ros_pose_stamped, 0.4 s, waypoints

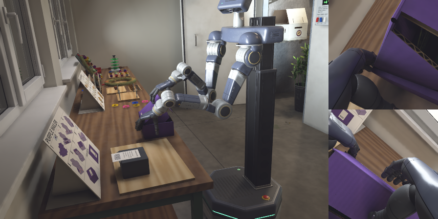R 516 -2 904, 24 2 -97, 97 7 24, 71, tips 15 3 125, 21 89 125, 4 90 125, -12 90 122, -28 92 108. L 616 131 797, 11 -9 -99, -74 66 -14, 90, tips 14 6 125, 20 -100 125, 4 -99 125, -12 -100 121, -28 -99 105. Base. Camera 798 1503 1346, -19 -93 -30, -97 22 -7
right_pose: {position: {x: 0.5158, y: -0.0024, z: 0.9039}, orientation: {x: 0.677, y: 0.726, z: 0.089, w: 0.081}}
right_gripper: {position: 0.0712}
right_thumb: {thumb_x: 0.0150, thumb_y: 0.0032, thumb_z: 0.1247}
right_index: {index_x: 0.0208, index_y: 0.0890, index_z: 0.1250}
right_middle: {middle_x: 0.0043, middle_y: 0.0898, middle_z: 0.1248}
right_ring: {ring_x: -0.0124, ring_y: 0.0901, ring_z: 0.1217}
right_little: {little_x: -0.0278, little_y: 0.0915, little_z: 0.1084}
left_pose: {position: {x: 0.6164, y: 0.1308, z: 0.7968}, orientation: {x: -0.407, y: 0.911, z: -0.064, w: 0.030}}
left_gripper: {position: 0.0904}
left_thumb: {thumb_x: 0.0144, thumb_y: 0.0057, thumb_z: 0.1247}
left_index: {index_x: 0.0202, index_y: -0.1003, index_z: 0.1252}
left_middle: {middle_x: 0.0044, middle_y: -0.0991, middle_z: 0.1251}
left_ring: {ring_x: -0.0123, ring_y: -0.0997, ring_z: 0.1211}
left_little: {little_x: -0.0276, little_y: -0.0987, little_z: 0.1053}
base: {forward: 0.0000, left: 0.0000, turn_left: 0.000}

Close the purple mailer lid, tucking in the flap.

right_pose: {position: {x: 0.5189, y: -0.0022, z: 0.9002}, orientation: {x: 0.678, y: 0.726, z: 0.087, w: 0.080}}
right_gripper: {position: 0.0685}
right_thumb: {thumb_x: 0.0152, thumb_y: 0.0063, thumb_z: 0.1237}
right_index: {index_x: 0.0208, index_y: 0.0889, index_z: 0.1250}
right_middle: {middle_x: 0.0044, middle_y: 0.0891, middle_z: 0.1249}
right_ring: {ring_x: -0.0122, ring_y: 0.0903, ring_z: 0.1215}
right_little: {little_x: -0.0273, little_y: 0.0911, little_z: 0.1084}
left_pose: {position: {x: 0.6141, y: 0.1298, z: 0.7945}, orientation: {x: -0.406, y: 0.911, z: -0.064, w: 0.028}}
left_gripper: {position: 0.0896}
left_thumb: {thumb_x: 0.0145, thumb_y: 0.0058, thumb_z: 0.1247}
left_index: {index_x: 0.0214, index_y: -0.0985, index_z: 0.1258}
left_middle: {middle_x: 0.0039, middle_y: -0.0986, middle_z: 0.1253}
left_ring: {ring_x: -0.0123, ring_y: -0.0999, ring_z: 0.1211}
left_little: {little_x: -0.0279, little_y: -0.0992, little_z: 0.1053}
